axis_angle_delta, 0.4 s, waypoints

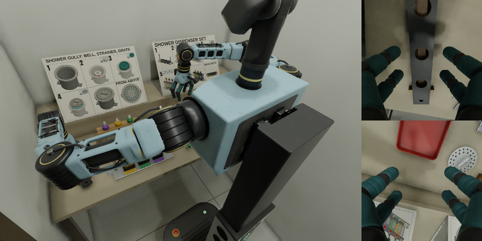R 454 -79 214, -1 0 -100, -23 97 0, 57, tips 19 -37 131, 19 37 131, -19 37 131, -19 -37 131. L 468 490 62, 0 0 -100, 19 -98 0, 53, tips 19 35 131, 19 -35 131, -19 -35 131, -19 34 131. Base. Camera -215 423 778, 60 -45 -66, -56 -83 6

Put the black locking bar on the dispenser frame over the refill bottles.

right position: 0.0 0.0 0.0; gripper: 5.8; index: 0.0 0.0 0.0; middle: 0.0 0.0 0.0
left position: -0.1 -0.1 -3.9; rotation: -0.74 0.67 0.01 0.3; gripper: 5.3; thumb: 0.0 0.0 0.0; index: 0.0 -0.1 0.0; middle: 0.0 -0.1 0.0; ring: 0.0 0.1 0.0
base: 0.0 0.0 0.0
